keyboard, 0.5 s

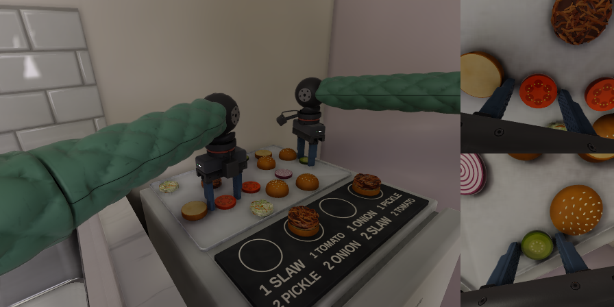R 228 321 725, 0 100 0, -26 0 97, 53. L -31 320 506, 0 100 0, 82 0 57, 65. Base. Camera 337, -2 37 93, 100 5 0

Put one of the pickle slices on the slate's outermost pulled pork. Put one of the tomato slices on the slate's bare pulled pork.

R> x11 L> x14
